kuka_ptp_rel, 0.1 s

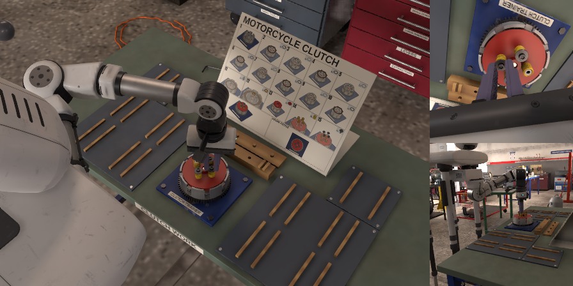R joints -64 109 77 128 67 89 -98, 598 -24 103, 0 0 -100, -55 84 0, 13. Torso joints 573. Base. Camera 34 -474 1026, 51 40 -76, 62 -79 0

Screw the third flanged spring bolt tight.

PTP_REL {A1 0.00, A2 0.07, A3 0.09, A4 0.01, A5 -0.03, A6 -0.12, A7 -11.84}
